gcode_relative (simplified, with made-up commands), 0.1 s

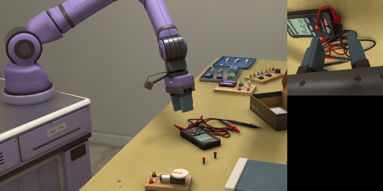R 357 -680 86, -6 -21 -98, 40 89 -22, 40. Camera -817 -1469 613, 74 59 -32, 61 -79 -5

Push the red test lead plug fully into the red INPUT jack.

G91 G1 X2.3 Y4.5 Z15.3 A2.2 B-2.6 C0.2 S76.2
